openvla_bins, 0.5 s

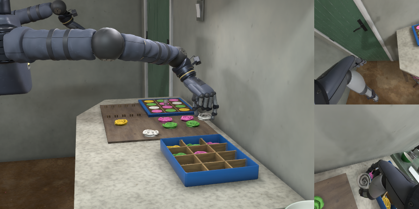R 165 35 1286, 4 96 28, 77 15 -62, 32, tips 15 14 125, 15 78 125, 6 45 63, -10 42 57, -22 42 51. L -390 -293 1893, 0 97 24, -68 18 -71, 96, tips 15 12 123, 21 -106 124, 4 -106 125, -13 -107 122, -28 -104 102. Base. Camera 436, 0 -97 -24

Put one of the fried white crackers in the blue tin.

147 152 39 142 157 122 45 128 128 128 128 128 128 128 128 128 128 128 128 128 128 128 128 128 128 128 128 128 255 128 128 128 128 128 128 128 128 128 128 128 128 128 128 128 128 128 128
